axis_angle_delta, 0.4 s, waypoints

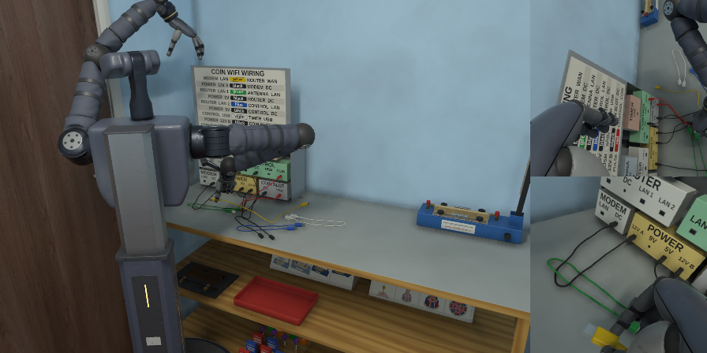R 395 -181 862, 4 34 -94, 99 -13 -1, 4, tips 17 33 124, 16 59 125, 7 46 62, -10 43 55, -22 41 51. L 424 -93 1450, 15 16 -97, -13 98 15, 96, tips 15 12 123, 21 -106 124, 4 -106 125, -13 -107 122, -28 -104 102. Base. Camera -1350 -373 1599, 94 -1 -35, -2 -100 -3

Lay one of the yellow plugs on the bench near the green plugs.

right position: 1.0 6.8 -6.1; rotation: 0.02 -0.03 1.00 6.4; gripper: 0.0; thumb: 0.1 1.9 -0.7; index: 0.3 -1.9 -0.8; middle: 0.0 0.0 0.0; ring: 0.0 0.0 0.0; little: 0.1 0.0 0.1
left position: -0.1 0.0 0.0; thumb: 0.0 0.0 0.0; index: 0.0 0.0 0.0; middle: 0.0 0.0 0.0
base: 0.0 0.0 0.0
